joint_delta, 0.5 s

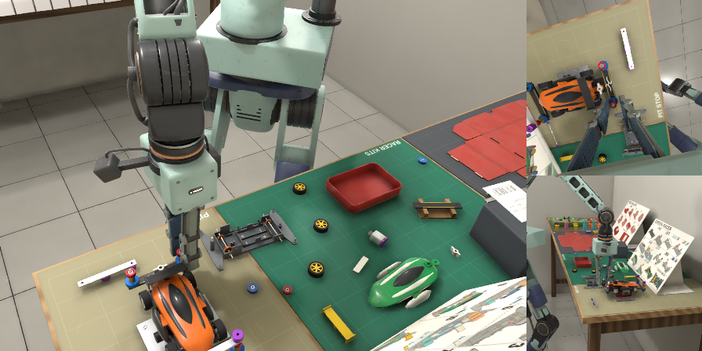R joints 21 45 33 100 -33 45 -107, 541 29 65, 0 0 -100, -71 -70 0, 25. Torso joints 364. Base. Camera 951 201 576, -76 -12 -64, -21 97 6

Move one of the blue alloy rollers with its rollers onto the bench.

R500501500498500501500475 B500500500
